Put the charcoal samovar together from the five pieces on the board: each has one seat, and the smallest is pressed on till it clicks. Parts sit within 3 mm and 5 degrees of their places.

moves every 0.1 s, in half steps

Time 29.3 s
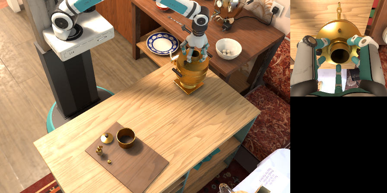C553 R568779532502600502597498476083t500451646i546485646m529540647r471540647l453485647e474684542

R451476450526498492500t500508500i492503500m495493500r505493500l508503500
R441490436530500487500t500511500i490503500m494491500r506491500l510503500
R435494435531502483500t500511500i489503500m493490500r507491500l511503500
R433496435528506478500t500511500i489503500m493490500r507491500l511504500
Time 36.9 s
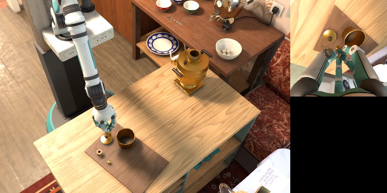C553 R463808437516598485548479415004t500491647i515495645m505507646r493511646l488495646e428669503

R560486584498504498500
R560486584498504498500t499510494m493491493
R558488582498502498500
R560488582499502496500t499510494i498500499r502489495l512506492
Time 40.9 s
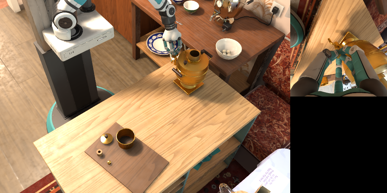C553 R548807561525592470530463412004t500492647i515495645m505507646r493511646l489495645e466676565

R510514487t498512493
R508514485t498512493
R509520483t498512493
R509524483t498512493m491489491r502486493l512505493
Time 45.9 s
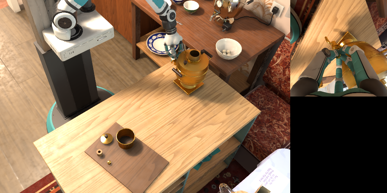C553 R550809557527592472538463415009t500491646i516495645m506510647r492514646l486493646e468677562

Rt500499500i501499500m501500500l499500500
Rt500497499i503498500m502502499r498502499l497499499
Rt500491500i508497500m505507499r496505499l494499500
Rt500490500i511497501m505507500r495505500l493499500
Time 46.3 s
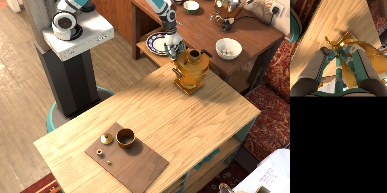C553 R550810557526592472538463415014t500487645i519493645m508512646r490515646l484492646e468677562

Rt500492501i507498501l495500501
Ri502500501r498501501l498501501
Ri498501501r500499501
Rt500499500
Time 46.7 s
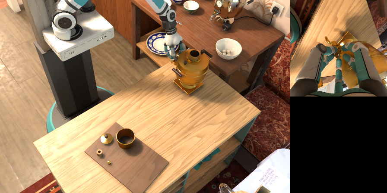C553 R550810557527592472538463415027t500479646i525492646m512517647r487519647l479493647e468677562

Ri497501500
Ri497501500
Ri497501500
hold
hold
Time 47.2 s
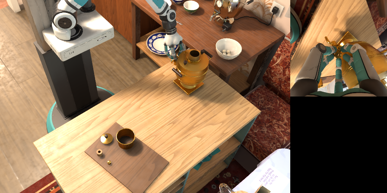C553 R550810557527592472538463415027t500479646i521493647m512517647r487518647l479493647e468677562

R493476505t500498500i501500500m501501500r499501500l499500500
R479452503498500500500
R462464472492502501500m501501500
R451490438485504504500
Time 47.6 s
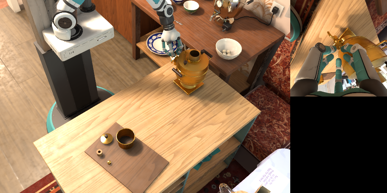C553 R545802555527591469537460416030t500477646i522493647m513518647r487519647l478493647e462672561

R448504421483506503500
R444506416484506501500
R444506416484506501500
R444506418484506501500
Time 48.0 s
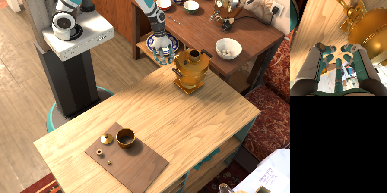C553 R532802537524587457534451420030t500477646i522493647m513518647r487519647l478493647e458668556

R444506416484508501500
R444508416486508502500
R446508417488508500500
R444506416488508500500
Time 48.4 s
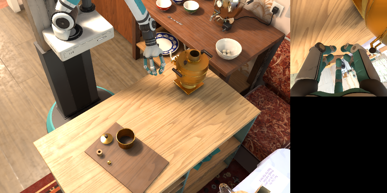C553 R518803518521582447530443424030t500477646i522493647m513518647r487519647l478493647e455666551

R444506416490510500500
R444506416490510498500
R446508415492512501500
R450510415493514505500
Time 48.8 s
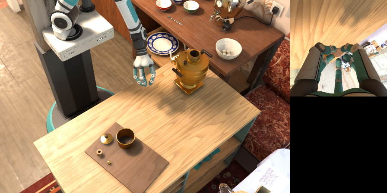C553 R505804499517578440524438426030t500477646i522493647m513518647r487519647l478493647e453665543

R453512412494516511500
R455514410495516517500
R462516409501518522500
R464520409504520525500
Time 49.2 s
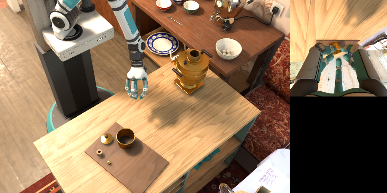C553 R494806478500578438522439424030t500477646i522493647m513518647r487519647l478493647e454668533

R466520408510520526500
R468520408517520523500
R466520406521520519500
R464520403524518516500
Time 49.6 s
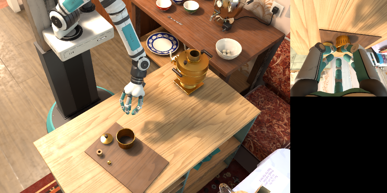C553 R485810458477583449519453414030t500477646i522493647m513518647r487519647l478493647e456674519

R466520404527516508500
R464520403530516503500
R464520403531512497500
R462520403530510490500
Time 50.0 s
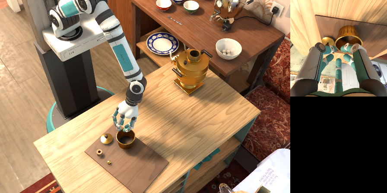C553 R476814437470591472509474404030t500477646i522493647m513518647r487519647l478493647e452682502

R462520403529506484500
R462520403527502480500
R462520405524500475500
R463522411518498473500
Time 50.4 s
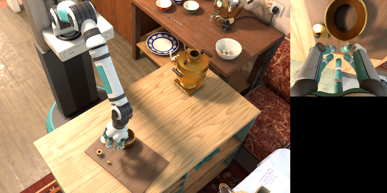C553 R468819417484599494504494400030t500477646i522493647m513518647r487519647l478493647e442692486

R469526424512496474500
R477532442508494477500
R489536466
R498536488
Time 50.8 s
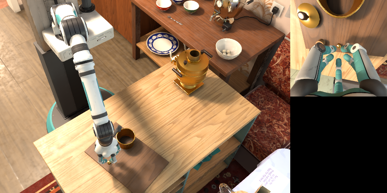C553 R462825404500600501506501400030t500477646i522493647m513518647r487519647l478493647e435702477

R504522499
R504510501500500498500
hold
hold
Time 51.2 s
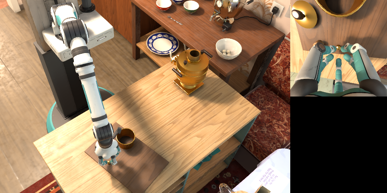C553 R462827404501600501507501400030t500477646i522493647m513518647r487519647l478493647e435703477

R504520499498500502500
R504538499497500504500
R504542499
R503536496t500501500i498501500m499499500r501498500l502501500
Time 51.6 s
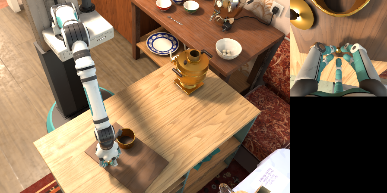C553 R463833404500600500507500400030t500477646i522493647m513518647r487519647l478493647e436707475

R502532498t500504500i495502500m497496500r503495500l505502500
R502528498l505502500
Rt500504501i494501500m497496500r504495500l506502500
R502508498t500504500i494501499m497496499r504495499l506502499
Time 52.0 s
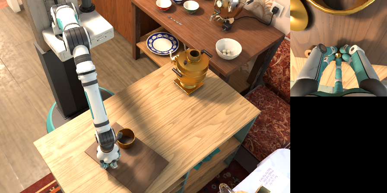C553 R463838404500600500507500400021t500480647i517495647m511515647r489514647l483495647e437710474

Rt500505500i494502500m497496500r504495500l506502500
Rt500506500i495502500m497496500r504495500l506502500
Rt500505500i500500499m497496500r500500499l501500499
Rt500504497i492503495m496494496r505493495l508502495
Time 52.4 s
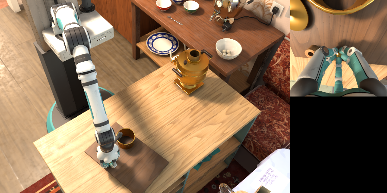C553 R463838404500600499507500400014t500485648i515495648m509512648r492512648l486496648e437710474

Rt500512491i480507486m488484487r512483486l520506486
Rt500520486i470510478m483476478r519474478l530510478
R502500498t500522485i469510475m482475476r520473475l532511475
R502484498t500521486i469510476r519474476
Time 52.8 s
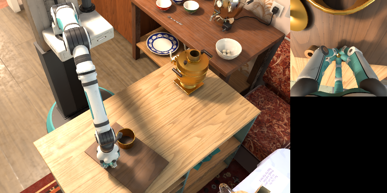C553 R463838404500600500507500400010t500486646i513495646m508510646r493510646l488496646e437710474

R502466498l530511476
R502452498
R504444499
R504454501
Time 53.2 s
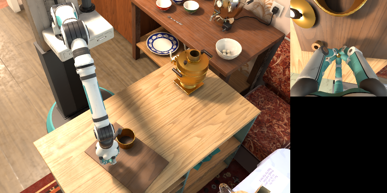C553 R463828404500600499507499400010t500486646i513495646m508510646r493510646l488496646e435703477

R502472498
R502488498
hold
hold
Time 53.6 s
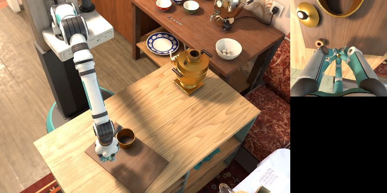C553 R463823404500600500507500400010t500486646i513495646m508510646r493510646l488496646e435700478

hold
R523494524500498500500
R542484553500494500500
R552476571500490500500
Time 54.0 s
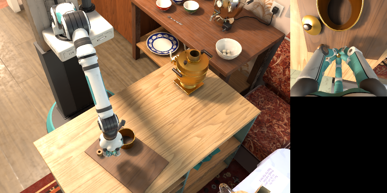C553 R468820412500600499510499400010t500486645i513495646m508510646r493510646l488496646e437696481

R555474575502490500500
R558474580502490500500
R558476580502490500500
R558474580502490500500
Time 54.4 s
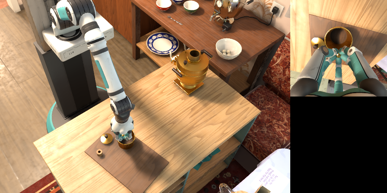C553 R480814430500600500518500402010t500486646i513495646m508510646r493510646l488496646e442686491

R558474580502490500500
R559476578500490500500
R559476578500488500500
R558474580502488500500
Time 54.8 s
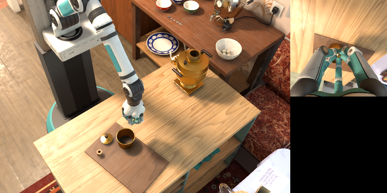C553 R493808448500600499526499403010t500486646i513495646m508510646r493510646l488496646e446678502

R558474580502490500500
R559474578502490500500
R559474578502490500500
R558476580502490500500
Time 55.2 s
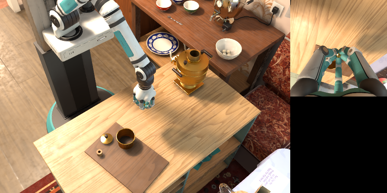C553 R505801466499600500533500406010t500486646i513495646m508510646r493510646l488496646e450673513

R561474578502490500500
R559474578502490500500
R559474578500490498500
R558476580500490498500
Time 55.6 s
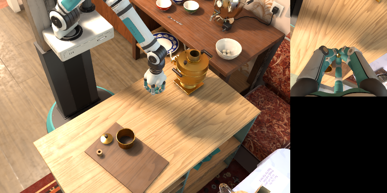C553 R518794484500600499541499409010t500486646i513495646m508510646r493510646l488496646e452670522

R558476580502488500500
R559476578502488500500
R561474578502490500500
R558474580502490500500
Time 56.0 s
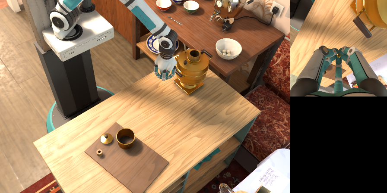C553 R530788502500600500548500412010t500486646i513495646m508510646r493510646l488496646e455669531

R560474580500490500500
R560476580500490500500
R558476580502490500500
R559476578502490498500m481476476l530510476
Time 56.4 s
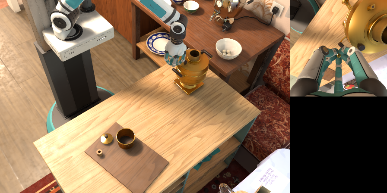C553 R543782520500600500555500416010t500486646i513495646m508510646r493510646l488496646e459670538

R561474578502490498500
R558474580500488500500
R559476578500488500500
R554480571502492500500
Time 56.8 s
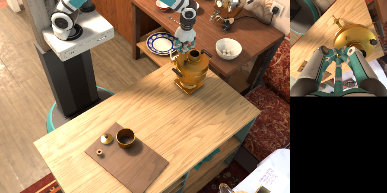C553 R555775538500600500562500421010t500486646i513495646m508510646r493510646l488496646e464673545

R545488560502494500500
R529508535
R512524512500498500500
R506520501
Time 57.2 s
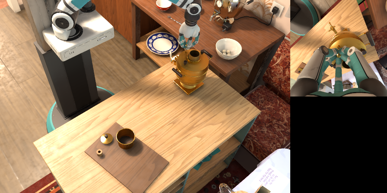C553 R559777544500600500564500423010t500486646i513495646m508510646r493510646l488496646e468676548

hold
hold
hold
R504518499
R504530499
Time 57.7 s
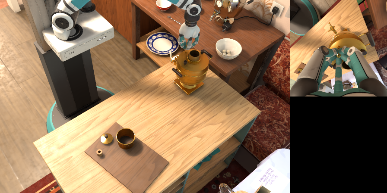C553 R559778544500600500564500423010t500486646i513495646m508510646r493510646l488496646e468677548

R504530499
R504522499
R504520501
R504520501
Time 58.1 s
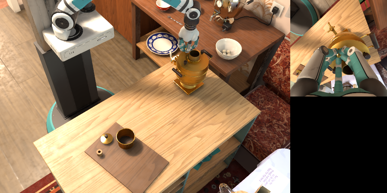C553 R560783544500600500564500423010t500486646i513495646m508510646r493510646l488496646e470679548

R504520501
R504518499
R504518499
R504520499
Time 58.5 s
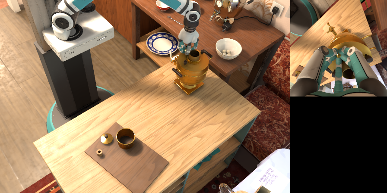C553 R560786544500600500564500423010t500486646i513496646m507510646r493510646l488496646e471680548

R504526501
R504528499500500500500
R504528499m483476478
hold
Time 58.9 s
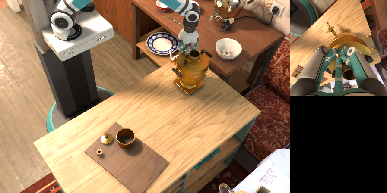C553 R560787544501600500564500423009t500486646i512495646m507510645r493510646l488496646e471680548

hold
R504516499
R502504498
R502498498
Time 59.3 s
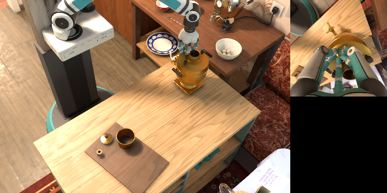C553 R560786544500600500564500423010t500486645i512496646m507510645r493510646l488496646e471680548

R504492499
hold
R502496500
hold
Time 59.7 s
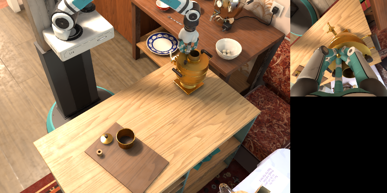C553 R560785544500600501564500423010t500486645i513496646m508510646r493510646l488496646e470679548

hold
hold
R504508501
R506512501t500516490i476508483m486481484r515479483l524508483
R506508501t500506497i491503495m495493495r505492495l509503495
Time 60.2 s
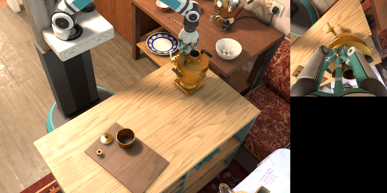C553 R560786544500600501564500423010t500486646i513496646m508510646r493510646l488496646e471680548

Rt500499500i500499500m500501500r500501500l499500500
Ri501500500
Rm500500499r500500499
Rt500500499i500500499m500500499r500500499l500500499
Rt500497499i502499499m501501499r499502499l498499499
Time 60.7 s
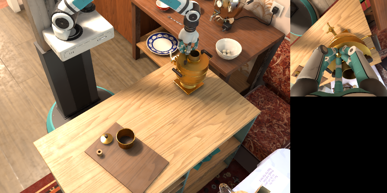C553 R560786544500600500564500423015t500484646i515495647m509513646r491512647l485495647e471680548

Rm501502499
Rm502502500
Rt500501500r499501500l499500500
hold
R502498498t500499500i503499500m502503500r497504500l497499500
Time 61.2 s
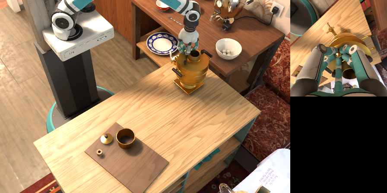C553 R560786544500600500564500423019t500482645i517494646m511514646r490513646l484494646e471680548

R497476493496500501500t500493501i507498500m504506501r494509501l493498500
R488458486491500503500t500492501i507498500m505508501r495508501l492498500
R468476471481500503500t500494501m504508501r497505500
R451506452469502505500m502505501r499501500
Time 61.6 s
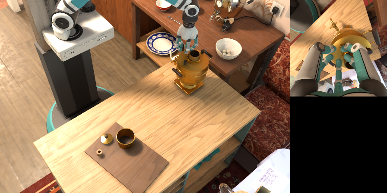C553 R556779541499600493564495423035t500475646i523492646m515520646r485521647l477493646e466675549

R442520442465500507500m500502500
R439522440463498506500
R435522439463496506500m500499500
R431522437463494506500m500499500
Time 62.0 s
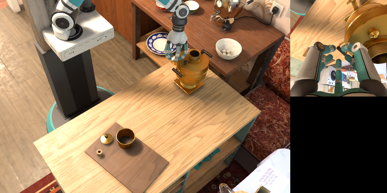C553 R541783527496594466565477428036t500474646i524492646m515522646r485521646l475492646e461670550

R430524432465494505500
R428526432465492505500
R426528432467490505500
R426530432471488504500
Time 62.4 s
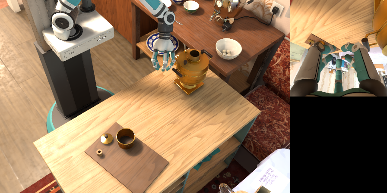C553 R524787511496582443570462440036t500474646i524492646m516521646r485521646l475492646e456667549

R426530430475488504500
R428532430479488505500
R428534430483490503500
R428534432488492502500
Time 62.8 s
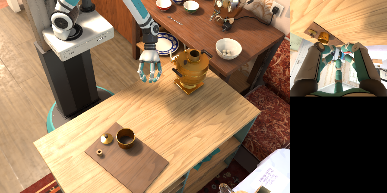C553 R507793495500572430576455453036t500474646i524492646m515521646r485521646l475492646e454665545

R428536432492492501500
R428538432494494499500
R430538430
R430540432500500498500
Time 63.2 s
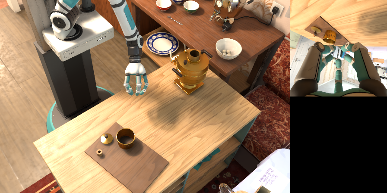C553 R491801480503569427578453459036t500474646i524492646m515521646r485521646l475492646e453666536

R430540432505504497500
R430540432507506495500
R430542432507506493500
R430542432507508491500
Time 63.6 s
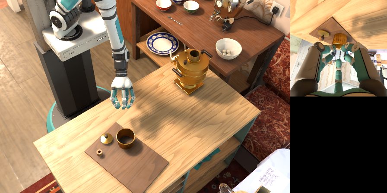C553 R475809464504572430574452454036t500474646i524492646m515521646r485521646l475492646e450668523

R432540433510510489500
R434540433510512489500
R443542436508510489500
R456542445505508491500
